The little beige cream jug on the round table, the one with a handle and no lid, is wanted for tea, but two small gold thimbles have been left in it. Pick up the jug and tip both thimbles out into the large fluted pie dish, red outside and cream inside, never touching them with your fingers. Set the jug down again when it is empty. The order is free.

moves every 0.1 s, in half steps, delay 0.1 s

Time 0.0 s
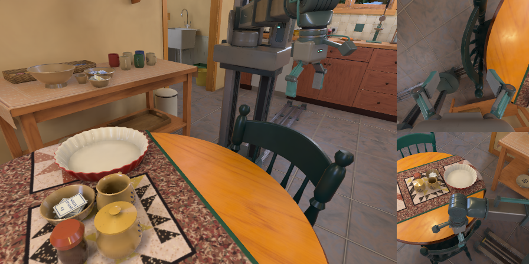C528 R577544397510599497413508451096e571489424

hold
R492502497497494500500
R479502493494486500500
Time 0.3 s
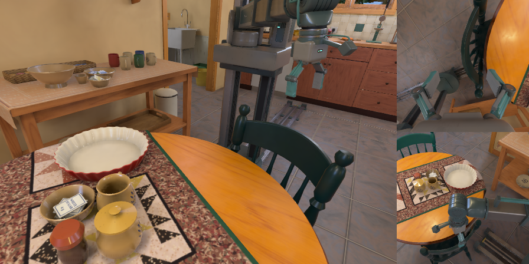C528 R577544397510599497414507450096e571489424

R452506486489468503500
R422510478480450506500
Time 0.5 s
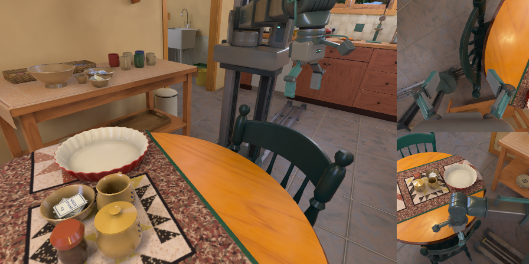C528 R573544396510599494420505440096e568490424

R394514470474432508500
R379516465470422513500
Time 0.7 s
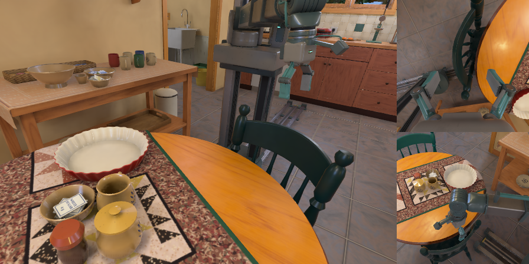C528 R566545394510599489430499429096e561491425

R373516462467418515500
R370518462467416518500
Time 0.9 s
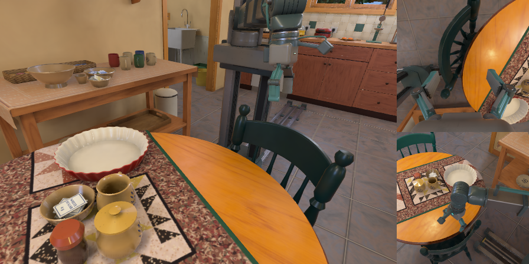C528 R554547390510598482450490414096e552492425

R370518462469416522500
R370518462469416525500
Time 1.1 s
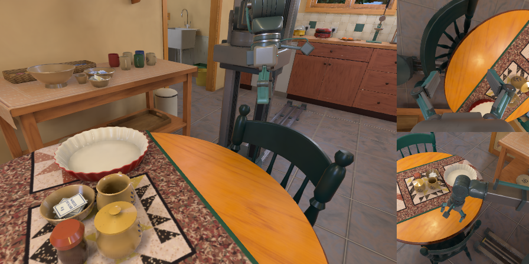C528 R543548387509596475474478406096e542495426

R370520462467418529500
R370520462467420532500
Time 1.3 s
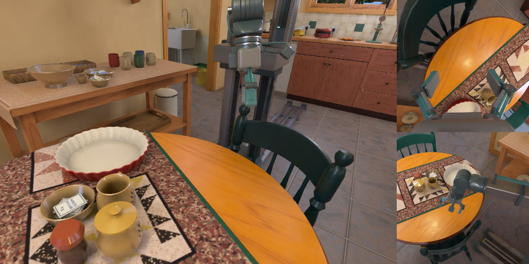C528 R532550383509594468500468405096e532497426

R370520462469420537500
R373522462470422538500
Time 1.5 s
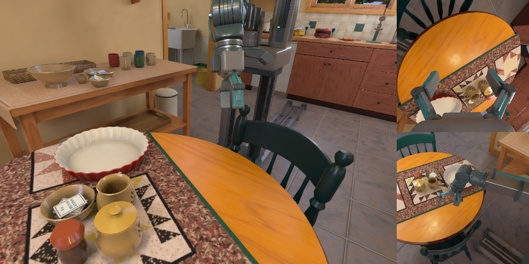C528 R520552380508592461526460412096e523500426

R373522462470422541500
R373524462470424544500
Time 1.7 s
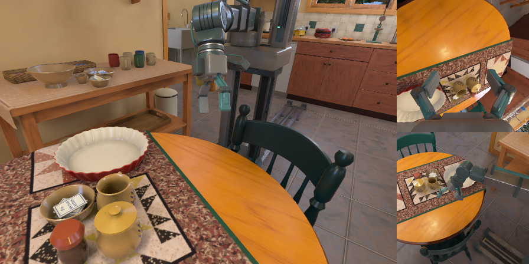C528 R506554376508588453556457429096e513503426

R372526464470426546500
R372528464470428549500
